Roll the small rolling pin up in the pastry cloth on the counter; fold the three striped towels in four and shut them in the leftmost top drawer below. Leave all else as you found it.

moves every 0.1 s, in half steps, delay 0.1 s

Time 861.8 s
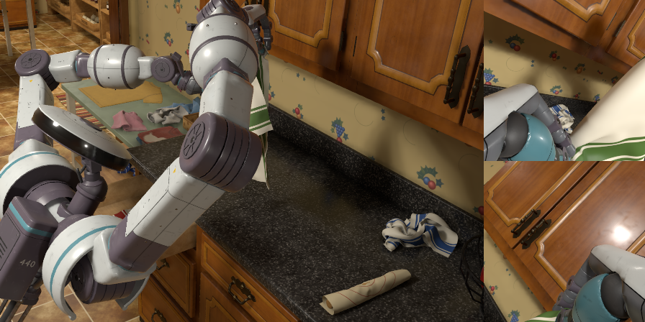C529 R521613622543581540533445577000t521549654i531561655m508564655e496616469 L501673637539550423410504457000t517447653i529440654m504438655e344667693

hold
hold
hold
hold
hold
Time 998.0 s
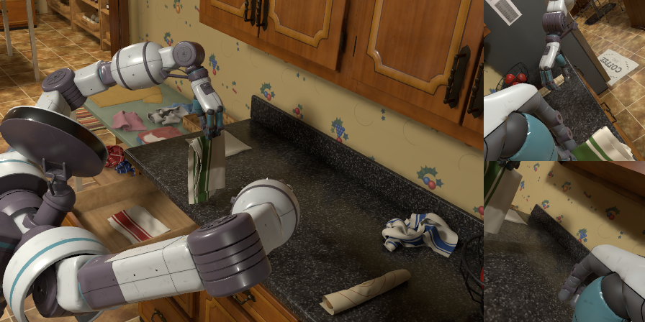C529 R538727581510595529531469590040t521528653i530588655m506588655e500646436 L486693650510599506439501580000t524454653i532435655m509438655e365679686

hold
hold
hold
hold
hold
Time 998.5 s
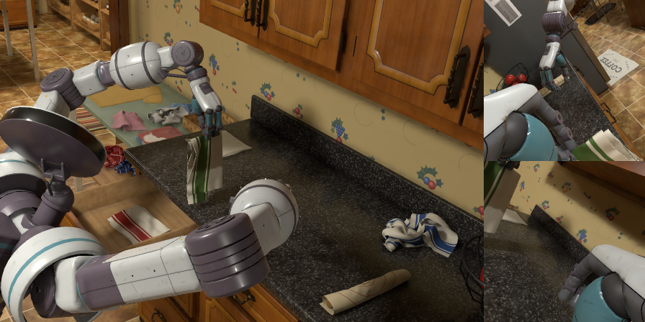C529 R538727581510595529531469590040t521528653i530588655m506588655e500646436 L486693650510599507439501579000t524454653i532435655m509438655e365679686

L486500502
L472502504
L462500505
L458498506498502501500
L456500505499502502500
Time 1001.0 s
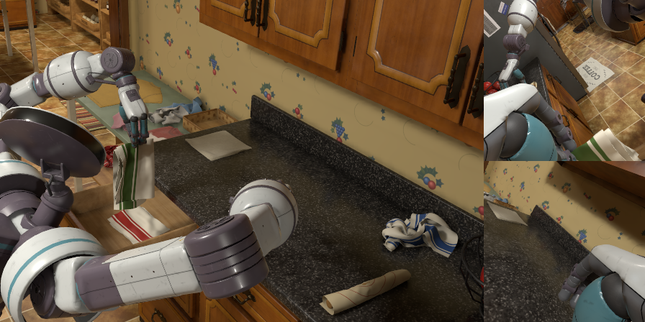C529 R537727580510595529531469590040t521528653i530588655m506588655e500647435 L428702645507600504442501582000t524454653i532435655m509438655e314695684

L457540481
L466542485
L476542488
L483540492
L490540495
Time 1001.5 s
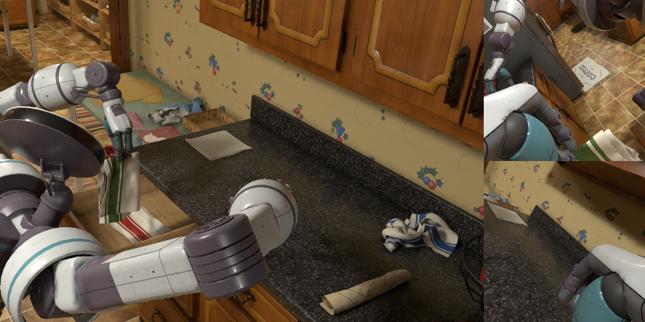C529 R537727580510595529531469590040t521528653i530588655m506588655e500647435 L418712640506600504442501582000t524454653i532435655m509438655e302701680

L494542493
L498542494
L500544494
L500544494
L500544492
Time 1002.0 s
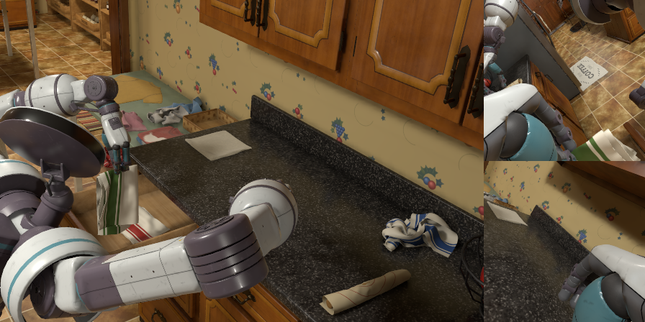C529 R537727580510595529531469590040t521528653i530588655m506588655e500647435 L417723639506600503442501582000t524454653i532435655m509438655e298705679

L500542492
L503540491
L504540493
L504538493
L504534493
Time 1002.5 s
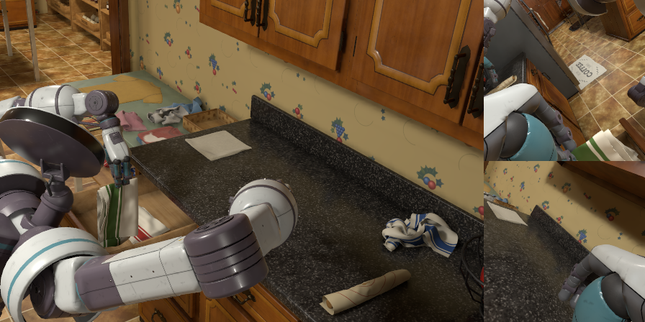C529 R537727580510595529531469590040t521528653i530588655m506588655e500646435 L417733637506600503442501582000t524454653i532435655m509438655e296707678

L503522495
hold
hold
L500500500
hold
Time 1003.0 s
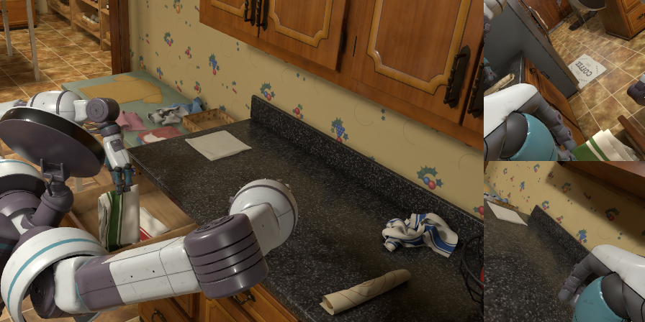C529 R537727580510595529531469590040t521528653i530588655m506588655e500646435 L418739636506600503442501582000t524454653i532435655m509438655e295708678

hold
hold
hold
hold
hold
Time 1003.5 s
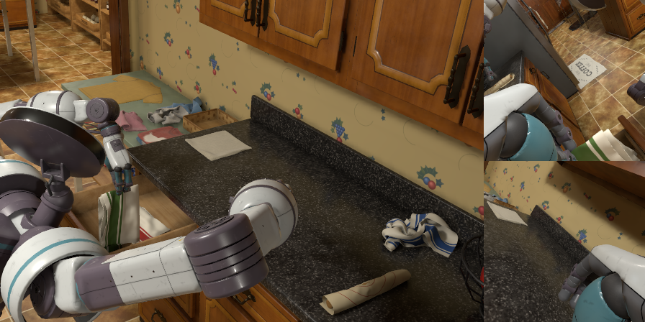C529 R537727580510595529531469590040t521528653i530588655m506588655e500646435 L418739636506600503442501582000t524454653i532435655m509438655e295708678

hold
hold
hold
hold
hold
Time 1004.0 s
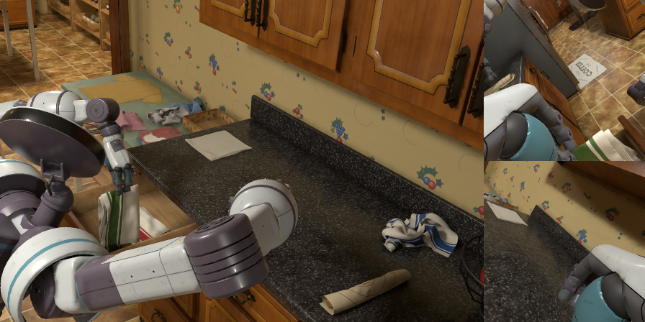C529 R537727580510595529531469590040t521528653i530588655m506588655e500646435 L418739636506600503442501582000t524454653i532435655m509438655e295708678

hold
hold
hold
hold
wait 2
L508500493
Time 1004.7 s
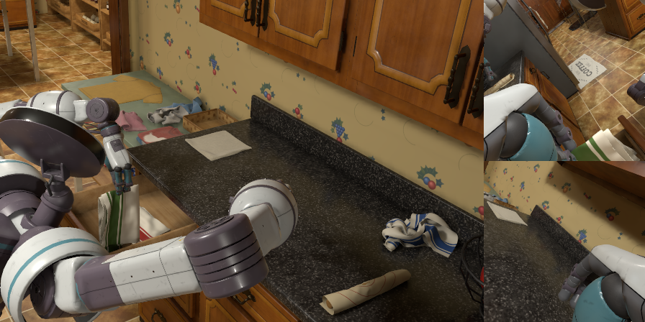C529 R537727580510595529531469590040t521528653i530588655m506588655e500646435 L418739636506600503442501582000t524454653i532435655m509438655e295708678

L516502485
L522504481
L520506484
L514508490
L508510493
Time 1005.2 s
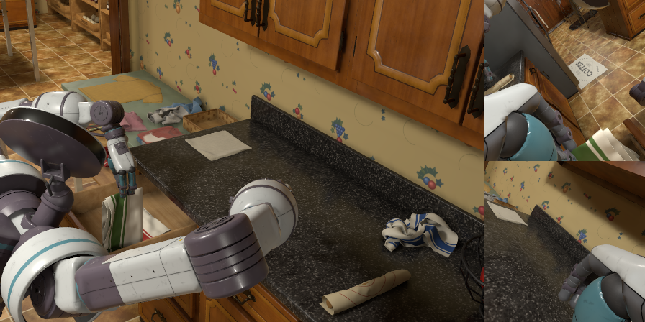C529 R537727580510595529531469590040t521528653i530588655m506588655e500646435 L422740633506600504442501582000t524454653i532435655m509438655e300706680

L502516499
L497522503
L492528509
L491530511
L489528514
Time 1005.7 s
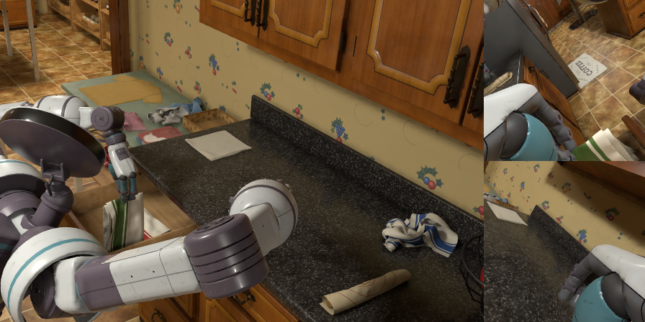C529 R537727580510595529531469590040t521528653i530588655m506588655e500647435 L422745633506600503442501582000t524454653i532435655m509438655e299707680

L489526514
L488526516
L487526519
L487524519
L487524519
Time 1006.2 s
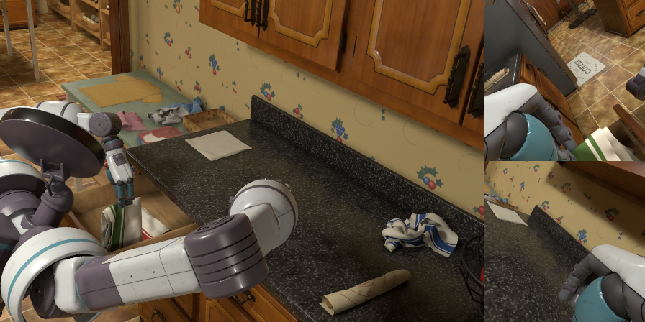C529 R537727580510595529531469590040t521528653i530588655m506588655e500647435 L419752637506600503442501582000t524454653i532435655m509438655e295710677

L487524519
L487524519499500498500
L488522516498500499500
L488520516498500499500
L488518516
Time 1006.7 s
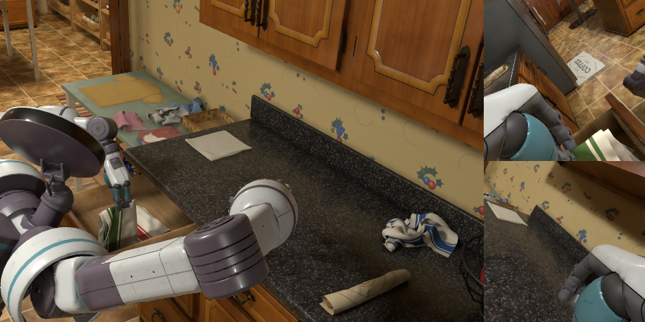C529 R537727580510595529531469590040t521528653i530588655m506588655e500647435 L416758642507600502442503582000t524454653i532435655m509438655e289712674

L488518516498500499500
L487516514
L489516514
L491514513500500500500
L491512513
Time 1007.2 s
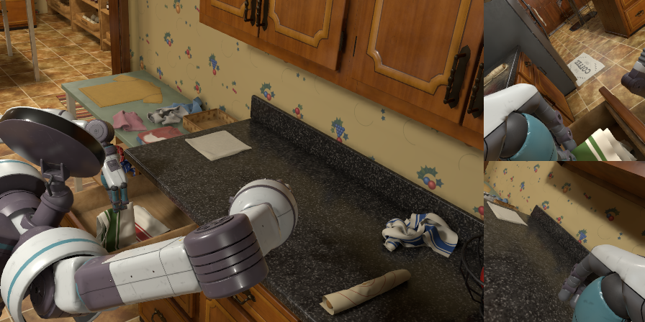C529 R537727580510595529531469590040t521528653i530588655m506588655e500647435 L413763645508600501442504582000t524454653i532435655m509438655e286714672

hold
hold
hold
hold
L500500500499500498500
hold
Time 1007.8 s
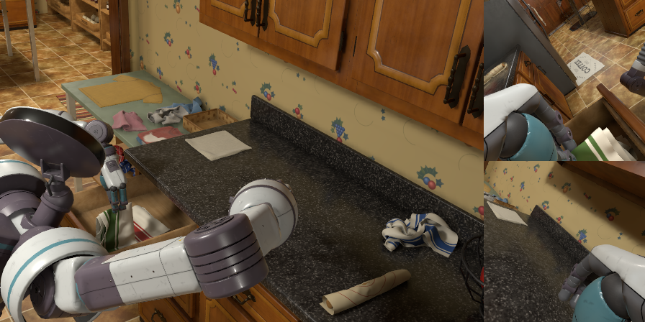C529 R537727580510595529531469590040t521528653i530588655m506588655e500647435 L412764647508600501442504582000t524454653i532435655m509438655e284715671

hold
hold
hold
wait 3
L497506505498500501500
L494512508
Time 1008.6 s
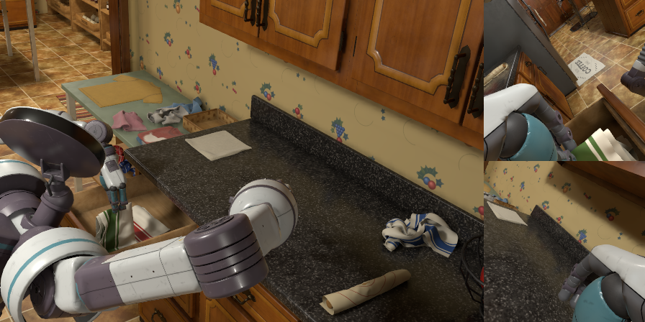C529 R537727580510595529531469590040t521528653i530588655m506588655e500646435 L412764647509600500442505582000t524454653i532435655m509438655e284715671

L491516511498500499500
L491516513
L489518514498500499500
L489518514498500499500
L490520515497500497500
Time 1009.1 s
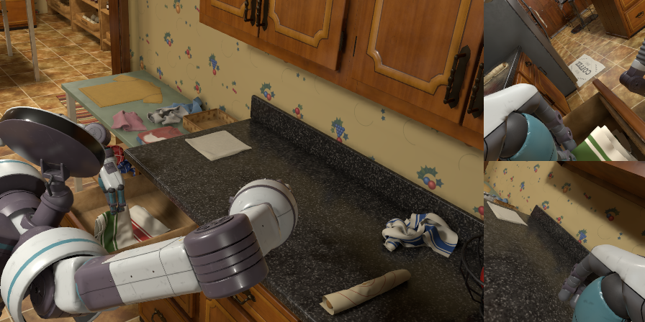C529 R537727580510595529531469590040t521528653i530588655m506588655e500647435 L410768650510599498442507581000t524454653i532435655m509438655e282716669

L490520515
L488522516498500499500
L487524519498500499500
L487524519497500497500
L487524519497500497500
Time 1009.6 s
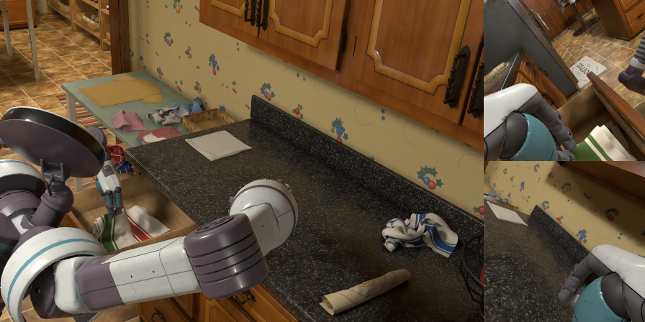C529 R537727580510595529531469590040t521528653i530588655m506588655e500647435 L407773653512599496443510581000t524454653i532435655m509438655e279717667

L486526517496500499500
L487526519496500499500
L489526518498500499500
L487528519498500499500
L487528519498500499500
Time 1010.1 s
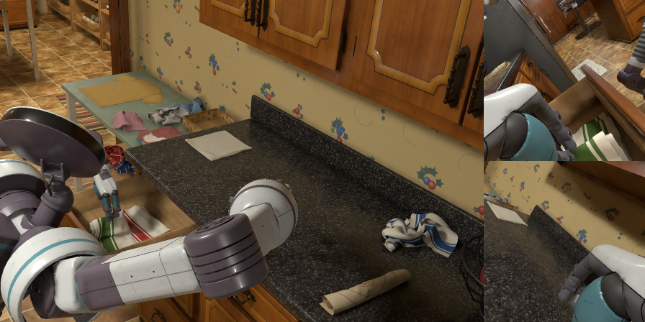C529 R537727580510595529531469590040t521528653i530588655m506588655e500647435 L404780658514599492443514581000t524454653i532435655m509438655e276718665

L486528517497500497500
L489528518
L489528518498500499500
L488528516498500499500
L488526516498500499500
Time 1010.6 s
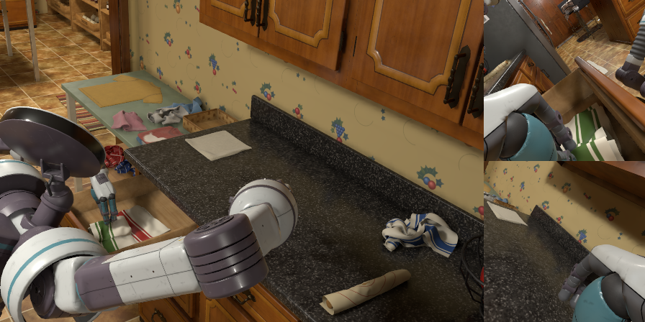C529 R537727580510595529531469590040t521528653i530588655m506588655e500647435 L400788663516598489443518580000t524454653i532435655m509438655e275719664

L488524516498500499500
L488524516498500499500
L488524516498500499500
L488522516
L490520515e501496502
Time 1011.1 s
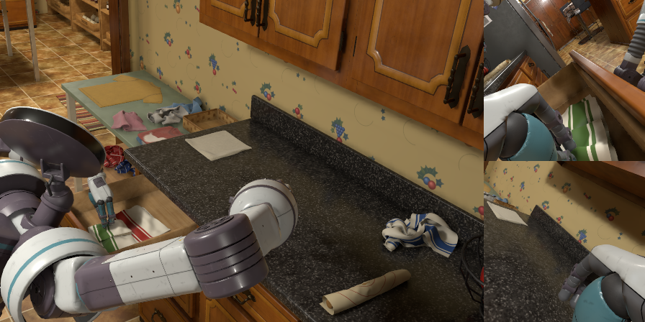C529 R537727580510595529531469590040t521528653i530588655m506588655e500647435 L397794667517598487444521580000t524454653i532435655m509438655e275720663

L490518515e501492502
L490516515500500500500
L490514515
L491512513
L493512511
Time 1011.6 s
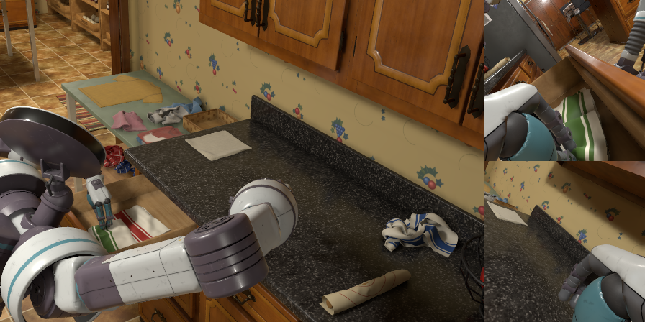C529 R537727580510595529531469590040t521528653i530588655m506588655e500646435 L395798671518598487444521580000t524454653i532435655m509438655e275719664

L496508507
hold
hold
hold
L498494501t501471488i497518492m498510494
L497490503t500486494i497505496m498500497
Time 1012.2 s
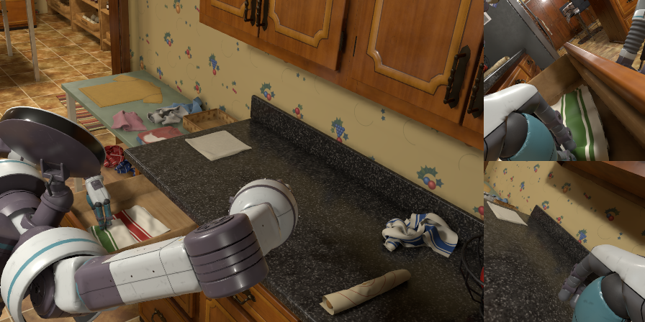C529 R537727580510595529531469590040t521528653i530588655m506588655e500646435 L394799672517598487444521580000t524454653i532435655m509438655e275719664

L497490503t498504499i497490500m498486500
L499494502t498510500i497485500m499483500
Lt499513501i498485501m499483501
Lt499509501i499492500m499492500
Lt500503500i500498500m500498500
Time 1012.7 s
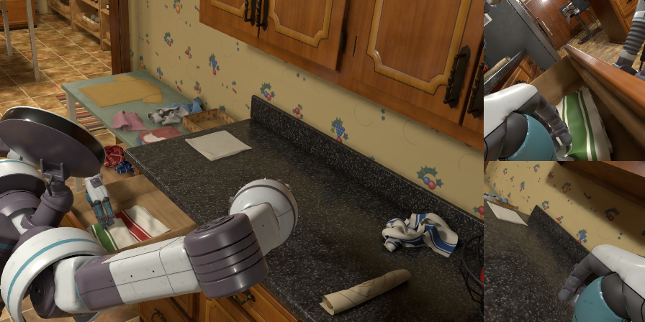C529 R537727580510595529531469590040t521528653i530588655m506588655e500646435 L394798673517598487444521580023t521463653i529420655m506420654e274719663

Lm500501500
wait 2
L499484502
L497466505
L495454506
L493450506
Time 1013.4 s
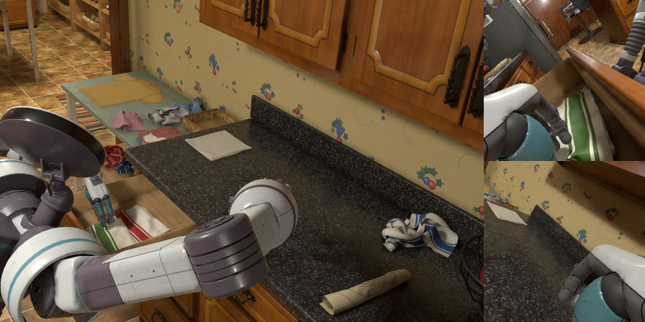C529 R537727580510595529531469590040t521528653i530588655m506588655e500646435 L393794673518598487444521580025t521464653i530419654m506420654e274719663

L495446510500498500500
L497442511500496500500
L498440513501492502500e489500491
L498436515502492501500e491498492
L501432516503492503500e495494497
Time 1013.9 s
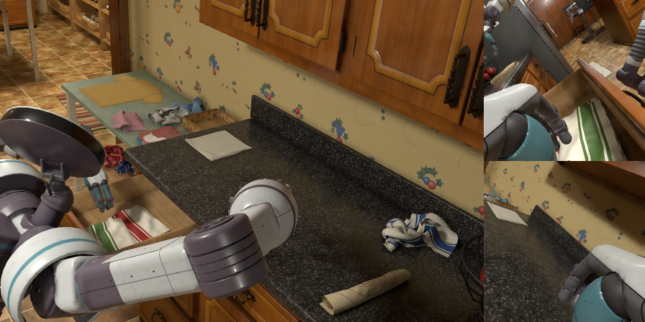C529 R537727580510595529531469590040t521528653i530588655m506588655e500646435 L392782675518598488442520579025t521464653i530419654m506420654e271720660

L503430518503490503500
L509432516499488504500
L515432514497488505500
L518432511494486508500
L522434512490482509500
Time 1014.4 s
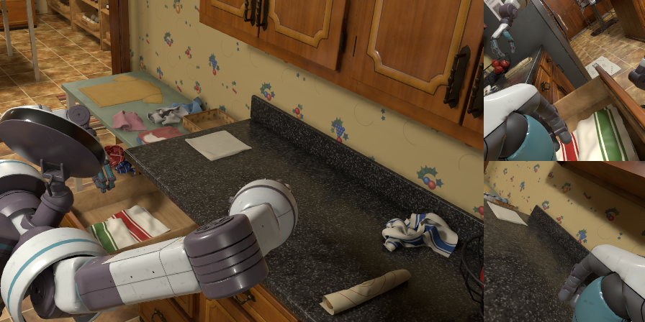C529 R537727580510595529531469590040t521528653i530588655m506588655e500647435 L393762680515598491434517573025t521464653i530419654m506420654e271720660

L525436513488480510500
L529440512491482511500
L531444512493484511500
L533446511492484509500
L532452509492484509500
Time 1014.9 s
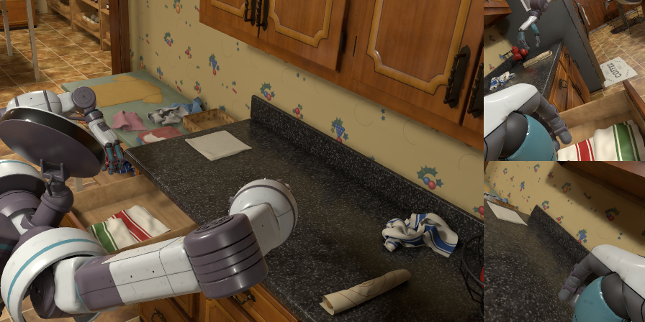C529 R537727580510595529531469590040t521528653i530588655m506588655e500647435 L399747683509598485423516561025t521464653i530419654m506420654e278717666

L531456507492486507500
L531460505493488506500
L529466506495488506500
L518480503497492503500
hold
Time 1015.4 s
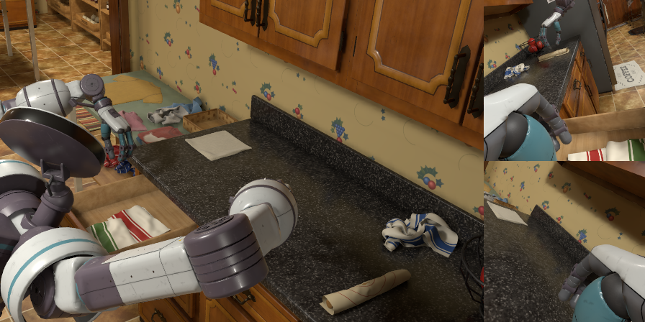C529 R537727580510595529531469590040t521528653i530588655m506588655e500647435 L407735685504598479414514549025t521464653i530419654m506420654e285713671

L500500500
hold
E499499
E483492
E453478
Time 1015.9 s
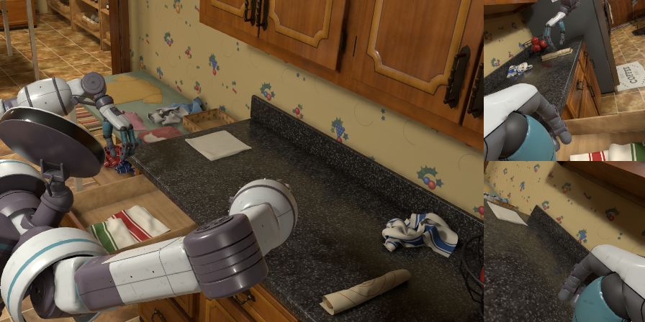C529 R537727580510595529531469590040t521528653i530588655m506588655e500647435 L408734685504598478413514548025t521464653i530419654m506420654e286713672

E417462
E388449
E373442
E377444
E399454
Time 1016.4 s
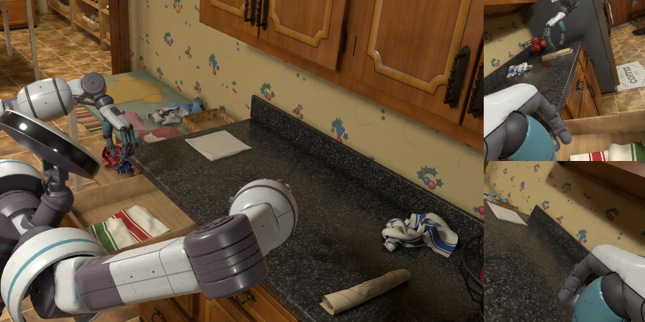C529 R537727580510595529531469590040t521528653i530588655m506588655e500647435 L408734685504598478413514548025t521464653i530419654m506420654e286713672

E434470
hold
hold
hold
hold
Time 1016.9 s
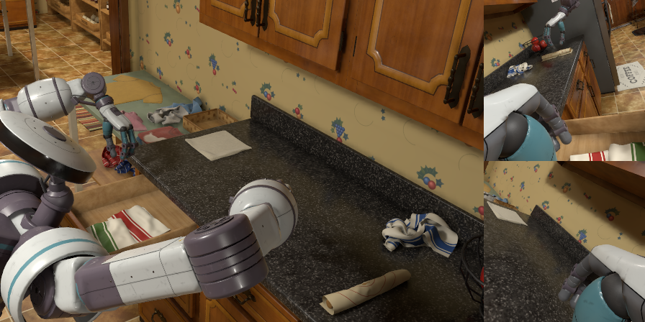C529 R537727580510595529531469590040t521528653i530588655m506588655e500647435 L408734685504598478413514548025t521464653i530419654m506420654e286713672

hold
hold
R517490507498496499500
R533478514497492498500
R546472519497490498500
R551472520498488496500
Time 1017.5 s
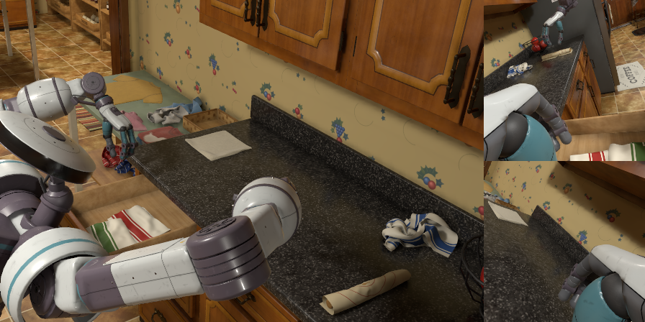C529 R540724582511595528529470591040t521528653i530588655m506588655e502649436 L408734685504598478413514548025t521464653i530419654m506420654e286713672

R555470524496488495500 L500500500
R559468526496486495500
R561470530496486495500
R568476529496486495500
R572482531494484494500
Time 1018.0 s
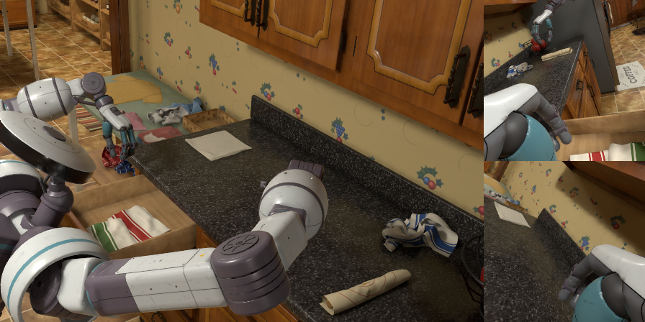C529 R555717588511596525517473595040t521528653i530588655m506588655e512660442 L408734685504598478413514548025t521464653i530419654m506420654e286713672

R574488532495484493500
R573496534495484493500
R573500534497484494500
R574502532498486492500
R572502531498486492500
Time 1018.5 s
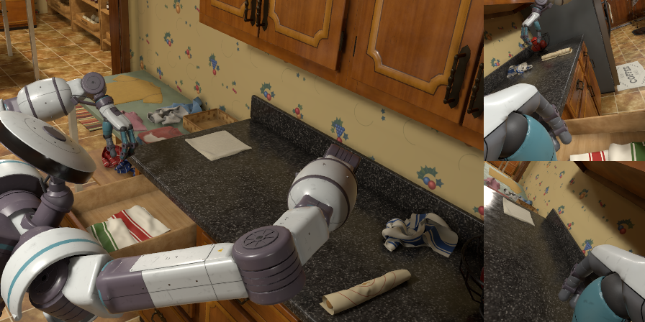C529 R574714596512597522501477597040t521528653i530588655m506588655e521667457 L408734685504598478413514548025t521464653i530419654m506420654e286713672

R569502532496486491500
R566504530497486494500
R561506530497488494500
R557508525497490494500
R551508524497490494500e516532564
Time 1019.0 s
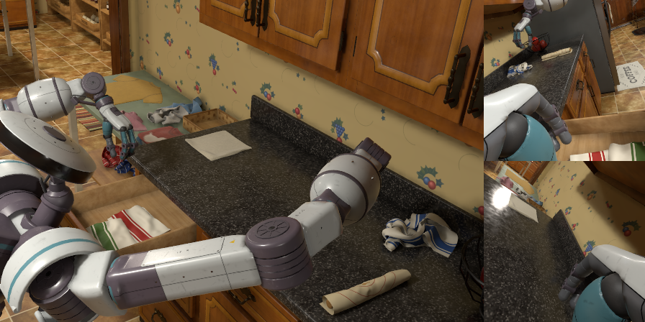C529 R591715604515597521487480597040t521528653i530588655m506588655e527674475 L408734685504598478413514548025t521464653i530419654m506420654e286713672

R542508519498492495500e515532555
R528508511
R511502504499498497500
hold
hold
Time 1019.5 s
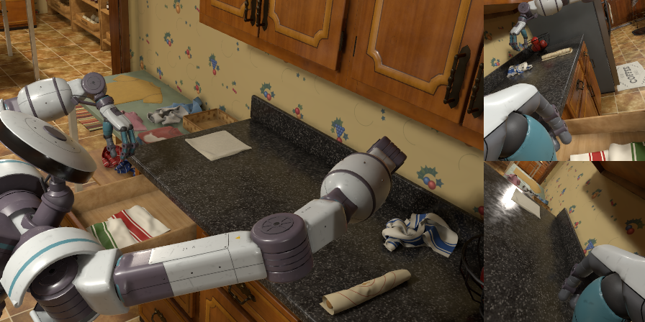C529 R601717608517596521481482597040t521528653i530588655m506588655e530679486 L408734685504598478413514548025t521464653i530419654m506420654e286713672

R515506494498502496500i500501500m500501500
R531514490497504494500t501499500
R541522489496504491500
R544526488496504491500t500498500i500501500m500501500
R546530487494504490500i500501500
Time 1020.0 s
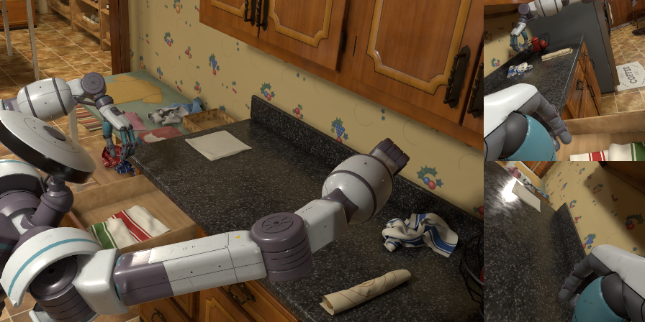C529 R606719606521596519482485597041t521527653i530589655m506589655e530680487 L408734685504598478413514548025t521464653i530419654m506420654e285713672

R547534485493504487500i500501500m500501500
R546538484493504487500t500499500i500501500m500501500
R542542482493504487500
R539544483493504487500
R536546486493504487500
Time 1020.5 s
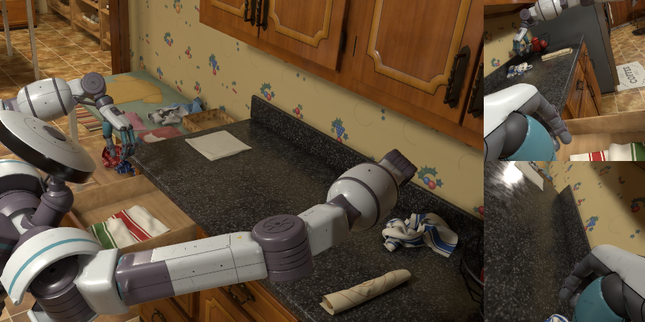C529 R617727603530595513483491598044t521526653i530590655m506590655e531683490 L408734685504598478413514548025t521464653i530419654m506420654e285713672

R530548487494502490500
R525548489493502492500
R522544489495502493500
R516538493497502494500
R507524495498500496500
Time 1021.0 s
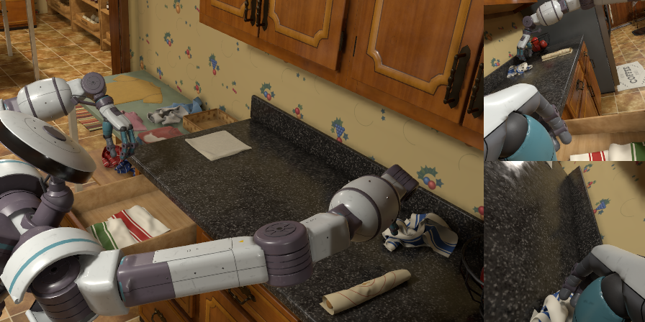C529 R626740599539592507485499599044t521526653i530590655m506590655e532688491 L408734685504598478413514548025t521464653i530419654m506420654e285713672

hold
R500498500
hold
hold
R500508500500492500500
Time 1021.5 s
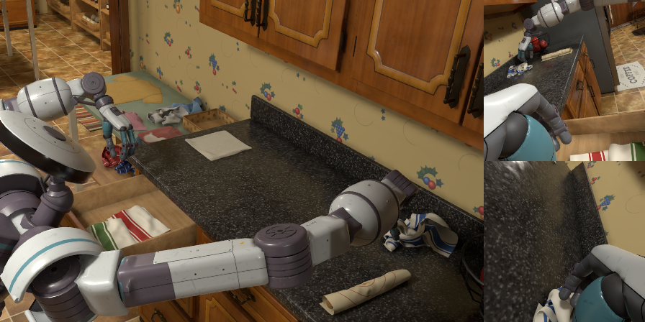C529 R627743598540591506485500599044t521526653i530590655m506590655e532689491 L408734685504598478413514548025t521464653i530419654m506420654e285713672

R499518502500484500500
R499526502500478500500
R502530501500474500500
R502532501500472500500
R502534501500472500500
